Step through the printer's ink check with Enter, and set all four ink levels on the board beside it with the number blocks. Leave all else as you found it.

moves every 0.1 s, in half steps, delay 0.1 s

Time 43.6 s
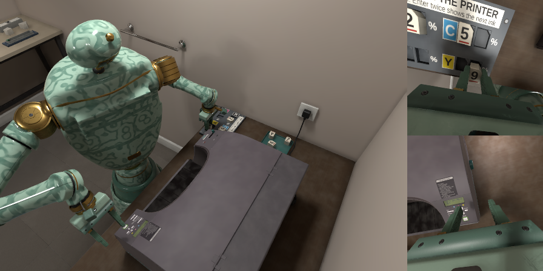C547 R431692325545584470445500417060e337661329 L504749494500600500443500418025e443685532

hold
L500504500500498500500
L502508501
L504510499
L504512499
L502516501e496514488
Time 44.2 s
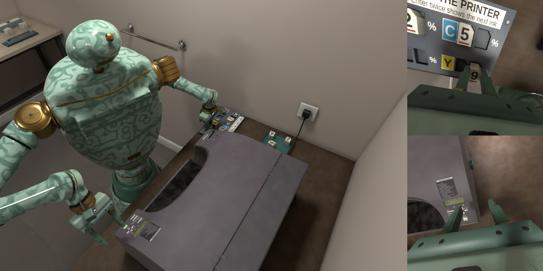C547 R431692325545584470445500417060e337661329 L505750494500600500444500417025e443686532

L497516501
L500514500
hold
hold
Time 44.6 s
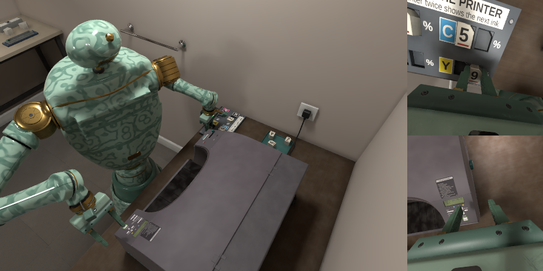C547 R431692325545585470445500417060e337661329 L505753494500600500444500417025e442689530

hold
L500502500500500500510
L500502500500500500509
hold
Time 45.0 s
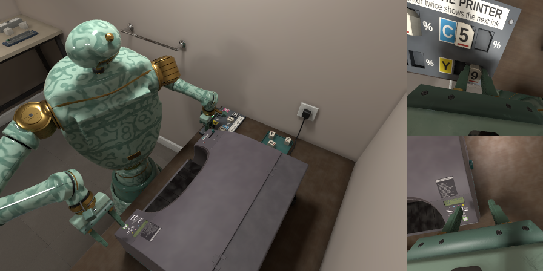C547 R431692325545584470445500417060e337661329 L505753494500600500444500417027e442689530

hold
L498500499
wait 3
L500484500
L503466499
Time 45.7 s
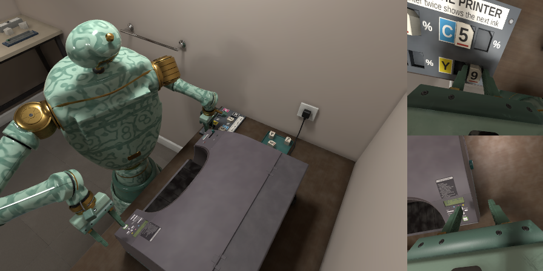C547 R431692325545584470445500417060e337661329 L505753494500600500444500417034e442689530

L515454486502500501500
L534450467503500503510
L558458443506502508500
L577468426506504513500e676496501
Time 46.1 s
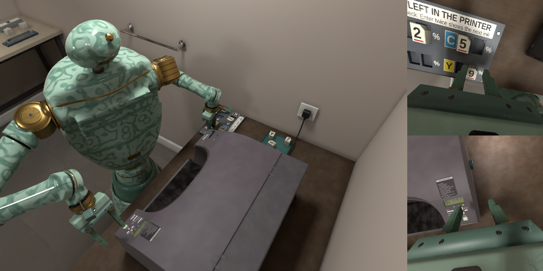C547 R431692325545584470445500417060e337661329 L510744489498600502444501417044e451686534

L586478419506506513500e685492476
L586484417506506513500e677482455
L587490415506506513500e663474438
L589494415507504511500e644472421
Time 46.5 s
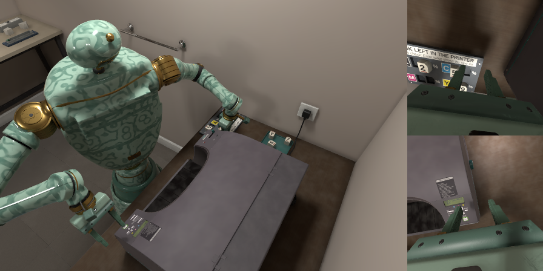C547 R431692325545584470444500417060e337661329 L528739472489599509440500420044e489683530

L586498419507504511500e617480412
L582500424505504510500e590496403
L579508425505504510500e566518393
L579514425506504508500e547532381
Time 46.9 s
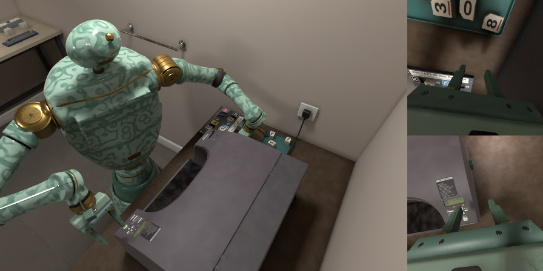C547 R431692325544585470444500417060e337661329 L546739456481597516438501421044e516679511

L564518433504506508500e528534387
L545520445503506505500
L526524466
L513526481500502500500
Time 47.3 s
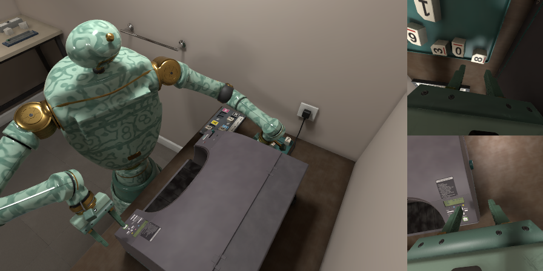C547 R431692325544585470444500417060e337661329 L559743444476595520436500423044e524685488

L503520490
L499508496
hold
hold
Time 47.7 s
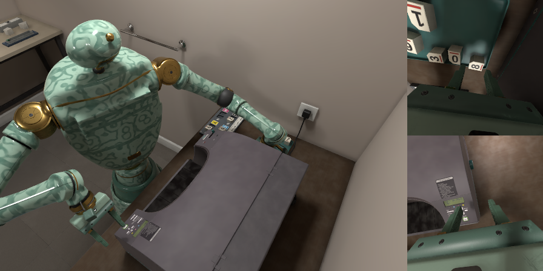C547 R431692325545585470445500417060e337661329 L560746442476595520436500423044e524687483

hold
L498514499
L497528497
L498530499
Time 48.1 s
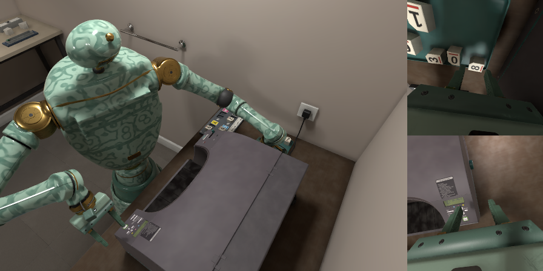C547 R431692325545585470445500417060e337661329 L560748442477595520436501424044e523687483

L498524499
L500514500
hold
hold
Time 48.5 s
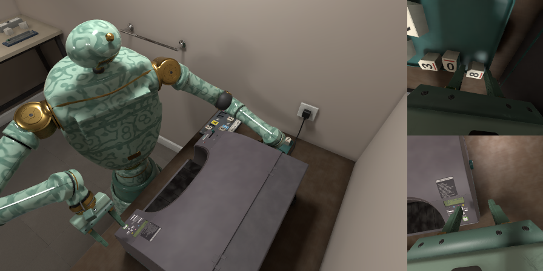C547 R431692325545585470445500417060e337661329 L560752442476595520436500424044e522690481

L497500501498500499460
L497500501498500499460
L500498500500500500467
hold
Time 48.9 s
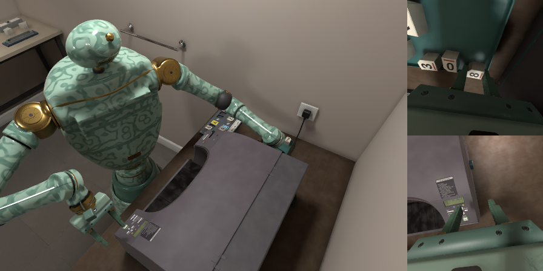C547 R431692325545584470445500417060e337661329 L560752442477595520436500424033e522690482

hold
hold
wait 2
L500482500
L499464504500502500500
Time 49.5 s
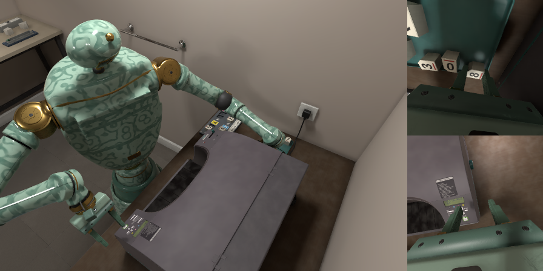C547 R431692325545585470445500417060e337661329 L560752442477595520436500424033e522690481

L496450518500510500500
L491448535499520502500e505476548
L485456567499536502500e497472575
L478468594500550500500e485468596
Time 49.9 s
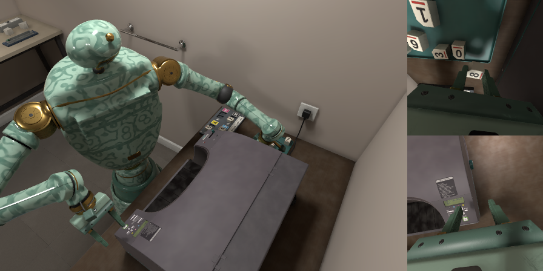C547 R431692325545585470445500417060e337661329 L559742447479595522428500431033e523685488

L473478609500558500500e472466605
L470486610502560501500e459472600
L472492611502562501500e442488593
L474494611502562501500e420510583
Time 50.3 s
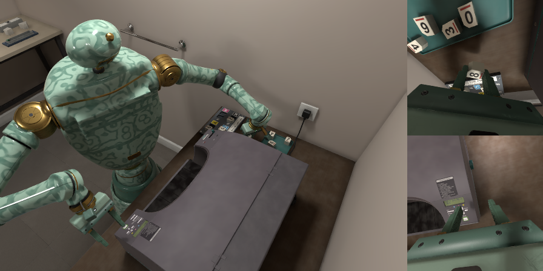C547 R431692325545584470445500417060e337661329 L554738467488595527408500462033e517679510

L473498613503562499500e400526575
L473502613503562499500e383536561
L473506615503560499500e374536549
L473510615503560499500
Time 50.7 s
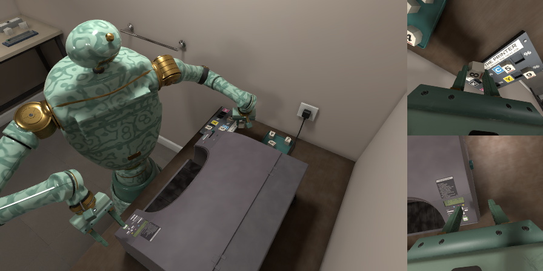C547 R431692325545584470445500417060e337661329 L547738492503596529401500513033e497684525

L475516610503558497500
L476520599503552497500
L481526576503538497500
L488532549503524499500
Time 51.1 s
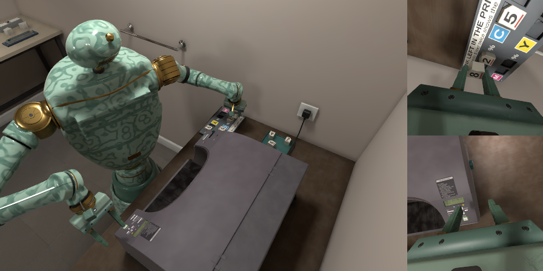C547 R431692325545584470445500417060e337661329 L542742513515595526413500550033e472688532

L494532523502512501500
L498528508
L500516500
L500504500
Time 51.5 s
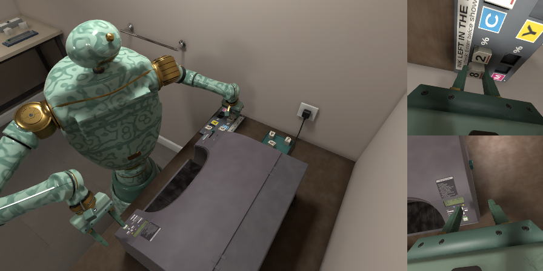C547 R431692325545584470445500417060e337661329 L541748517517595526418500557033e466688533

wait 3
L497500503
L494500506
L494500506
L497502503
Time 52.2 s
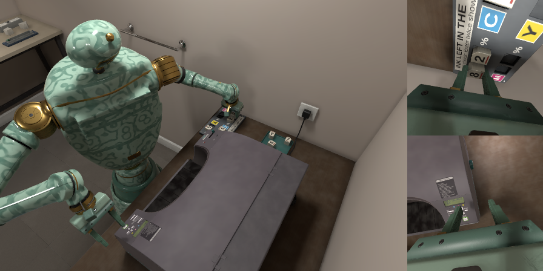C547 R431692325545584470445500417060e337661329 L541748518517595525418500557033e465688533

L500504500
L500504500
L500506500
L501510498
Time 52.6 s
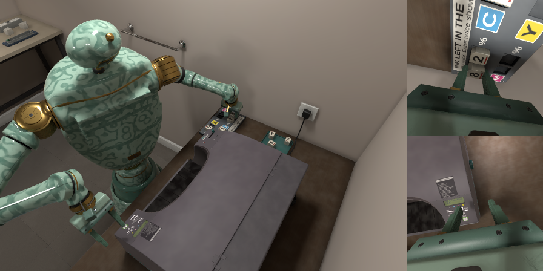C547 R431692325545585470445500417060e337661329 L540749518517595526418500557033e465688533

L501514498
L500516500
L499512502
hold
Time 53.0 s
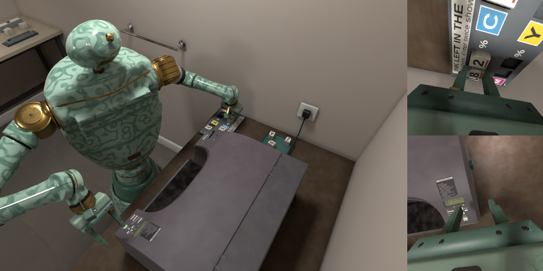C547 R431692325545585470445500417060e337661329 L540752518517595526418500557033e465689532

hold
hold
L498504499500500500510
L498504499500500500509
L500502500
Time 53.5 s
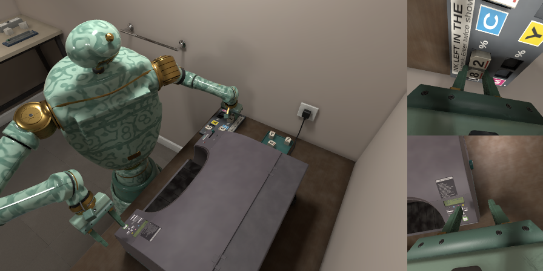C547 R431692325545584470445500417060e337661329 L540752518517595526418499557041e465689532

hold
hold
hold
L499482502e494500500
L501466498498498499500e499494504
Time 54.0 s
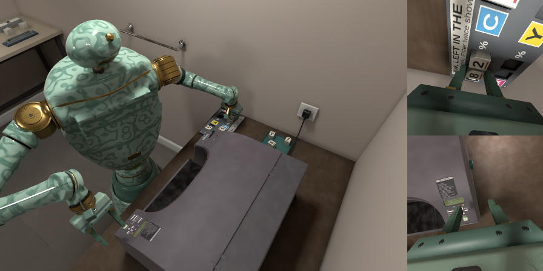C547 R431692325545584470445500417060e337661329 L540752518517595526418499557042e465689532

L509456486496488501500
L519456468490476505500
L532462447485460508500
L541470431478448510496
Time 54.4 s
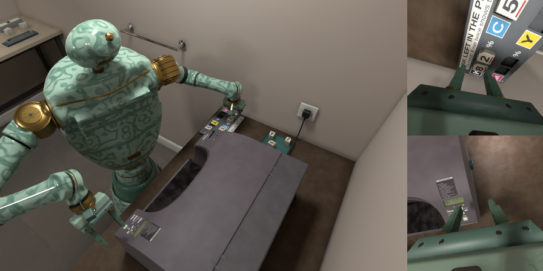C547 R431692325545584470444500417060e337661329 L543743514512597522411501546042e469688532

L549476421474440508500
L549482419475438506500
L549488419474438502500e567502469
L548492419473438500500e549512466
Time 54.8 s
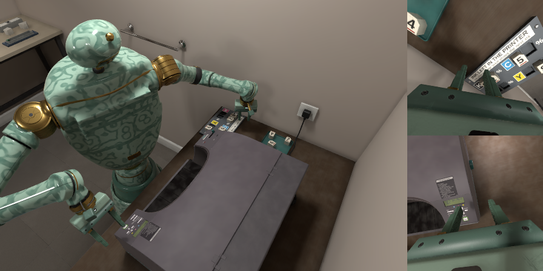C547 R431692325545584470445500417060e337661329 L553739497501600508400500503038e487687528

L548496419472436495500e537516464
L549498419473436493500e527520463
L549502419474438489500e518528458
L549506421477438486500e509536454
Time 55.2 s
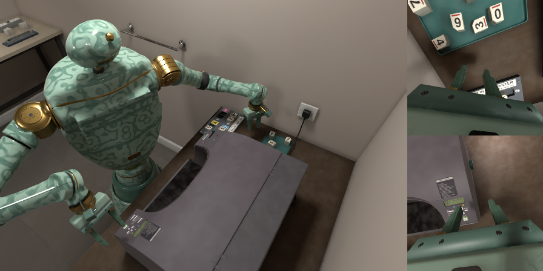C547 R431692325545584470444500417060e337661329 L564738479505599489410500457038e497690520

L546512424480442485500
L541516431482446484500
L532516447488458486500
L523518463491470489500
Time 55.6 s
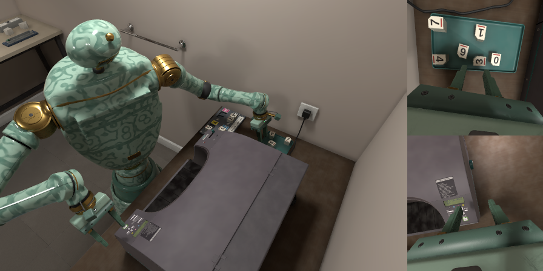C547 R431692325544585470444500417060e337661329 L574741464522596481435500424038e499697510

L511522478494482492500
L506522489497492495500
L501512496
L500504500
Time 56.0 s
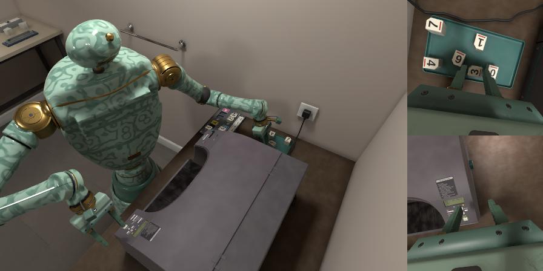C547 R431692325545584470445500417060e337661329 L576745459528594481444500417038e497701505

hold
hold
hold
L498514499
L497530497
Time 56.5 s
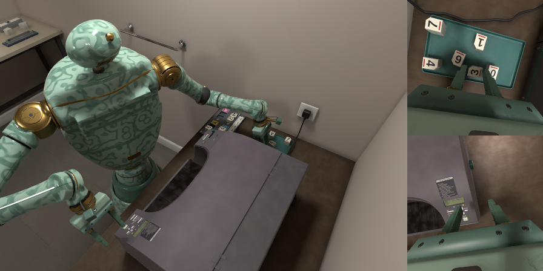C547 R431692325545585470445500417060e337661329 L576746460529594481444500417038e497701505

L497532497
L498526499502500501500
L499516502
hold
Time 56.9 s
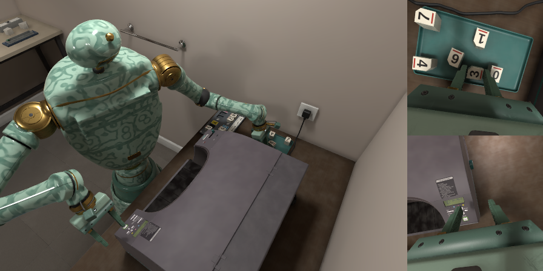C547 R431692325545585470445500417060e337661329 L576752459528594481444500417038e496703504

hold
L500498500500500500462
hold
hold
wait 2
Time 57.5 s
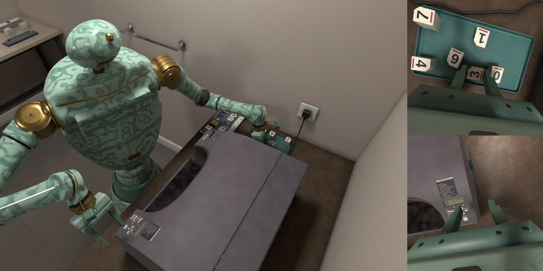C547 R431692325545585470445500417060e337661329 L576752459528594481444500417038e496703503

hold
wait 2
L500482500
L497462501498502499500e502496507
L484450510498510499500e495492522
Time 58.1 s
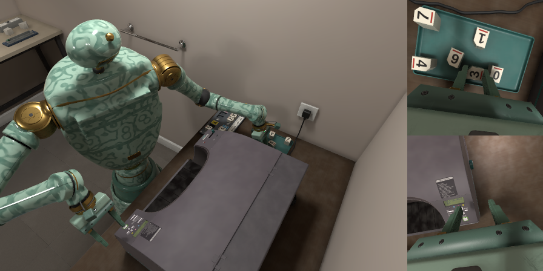C547 R431692325545585470445500417060e337661329 L576751459528594481444500417033e496703504

L466448520500522500500e485486539
L440456537500540500500e466480558
L418470551500554500500e443478570
L407480560500562500500e431478568
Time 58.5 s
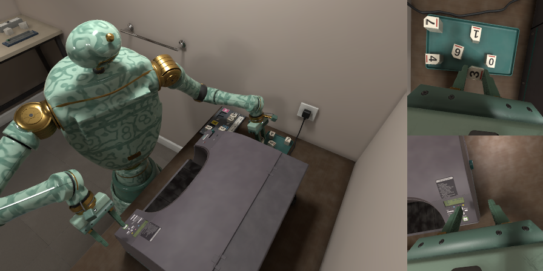C547 R431692325545585470445500417060e337661329 L569741463525594476431500428033e492700512

L402486561502564501500e430476561
L402492561501564503500e428474552
L402496561499566502500e431474545
L402500561500566500500e431474538
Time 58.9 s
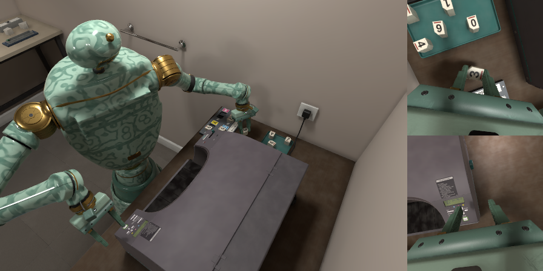C547 R431692325545585470445500417060e337661329 L551738474514594469408501461033e477695525

L402502561500564500500e431474532
L402506561501564503500e432474526
L402510561501564503500e435476519
L405516557500562500500
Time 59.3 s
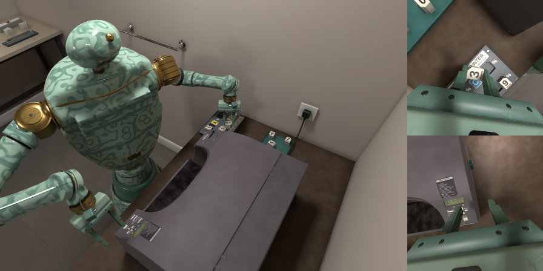C547 R431692325545584470445500417060e337661329 L530738487498594466400501507033e462690532

L413522554500558500500
L434530542501544503500
L458534526501528503500
L479534512500514500500
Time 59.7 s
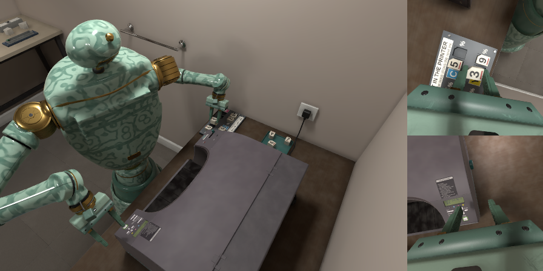C547 R431692325545584470445500417060e337661329 L510742499483594471414500551033e449687533

L492528504e490522480
L497516501
L500506500
hold
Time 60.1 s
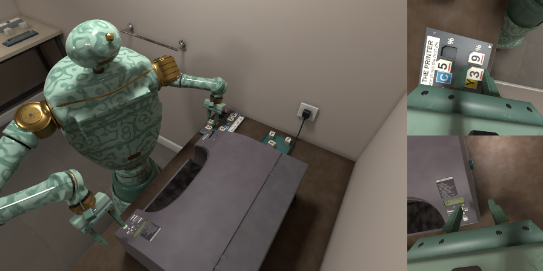C547 R431692325545584470445500417060e337661329 L508748501481594472418500557033e447690529

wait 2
L502500501
L504502499
L504504499
L502504501
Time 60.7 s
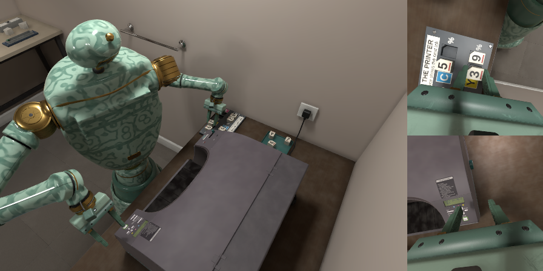C547 R431692325545584470445500417060e337661329 L508749501481594472418500557033e447691529

L497506495
L495510490
L497514495
L498520499
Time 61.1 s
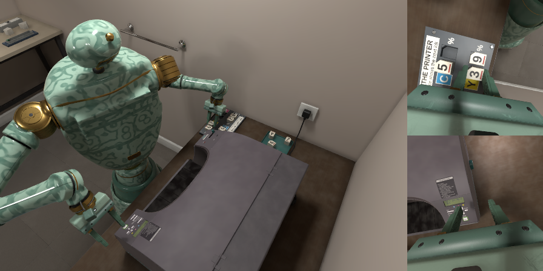C547 R431692325545584470445500417060e337661329 L508750500481594472418500557033e447692529

L498518499
hold
hold
hold
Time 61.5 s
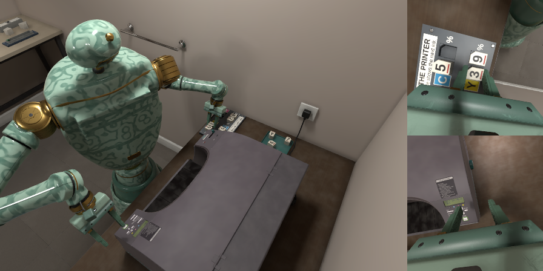C547 R431692325545584470445500417060e337661329 L508752500481594472418500557033e447693528

L498504499499500502510
L498504499499500502509
hold
hold
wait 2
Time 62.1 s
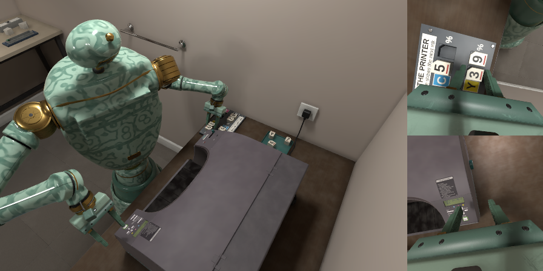C547 R431692325545584470445500417060e337661329 L508753500480594472418499557042e448693527

L500482500
L504464499500496500500
L521458494500482500500e511484516
L542460488500464500500
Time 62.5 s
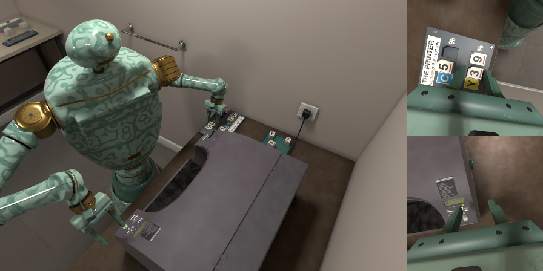C547 R431692325545584470445500417060e337661329 L509748500481594472416499554042e448690530

L563466481500446500500
L576474479500432500500e534508499
L583482477500426500500e535518490
L586486475500424500496e538520487
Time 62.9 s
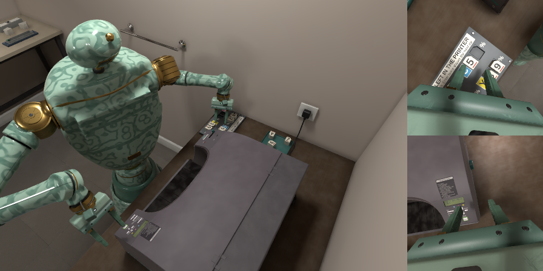C547 R431692325545584470445500417060e337661329 L523742496494594467401499514042e454690531

L586488475500422500500e539520483
L586492475499422497500e540522480
L586494475501424498500e545524477
L584496475500424500500e551524472
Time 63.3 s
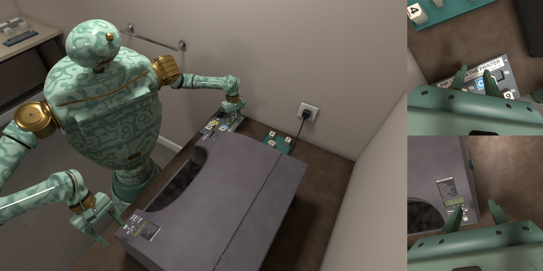C547 R431692325545584470444500417060e337661329 L541739491514594469409500458038e463694528

L586496475500424500500e557524468
L586498475500424500500e560522463
L584498475500422500500e567520457
L584500475501422498500e571518450
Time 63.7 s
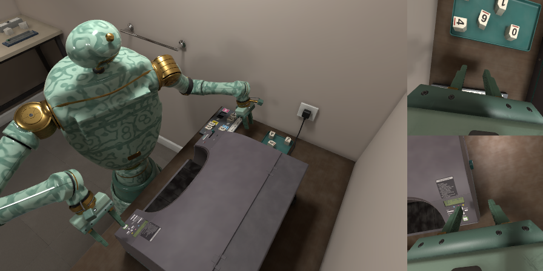C547 R431692325545584470445500417060e337661329 L560739485528594481446499416038e476699521

L584502475501424498500e576516441
L584502475502424501500e579510431
L584504475502424501500e584504424
L584506475500424500500e582498415
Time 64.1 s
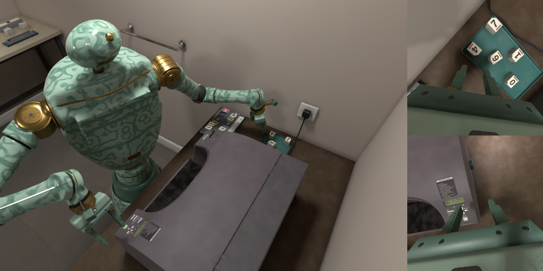C547 R431692325545584470444500417060e337661329 L579739480533594500501500400038e492702509

L584508475500424500500
L582508474502426501500
L578512473502428501500
L572514473500434500500
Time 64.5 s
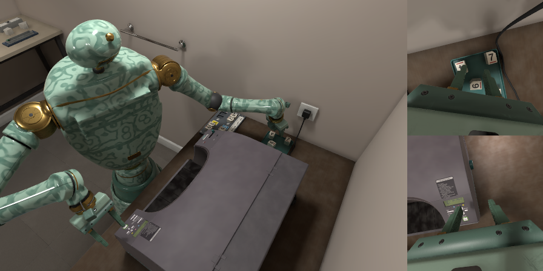C547 R431692325545584470444500417060e337661329 L597741475528594518554501416038e511699490

L559514479501446498500
L542514486501462498500
L524518491500478500500
L511520493500488500500
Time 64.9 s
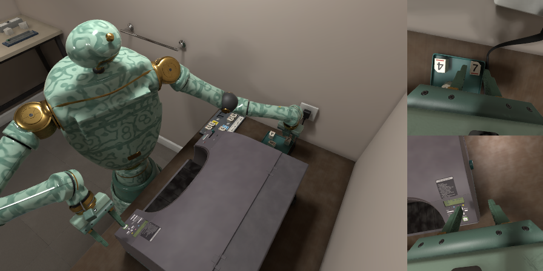C547 R431692325545584470444500417060e337661329 L609744472520594527581500441038e526685472

L505512497
hold
L500500500
hold
hold
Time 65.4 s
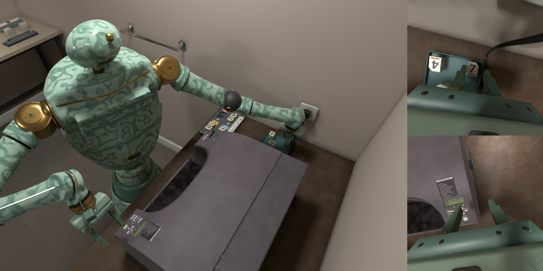C547 R431692325545585470445500417060e337661329 L610746471519594528582500443038e529680468

hold
L499510508500498500500
L499520515
L498526512
L499524504501500498500
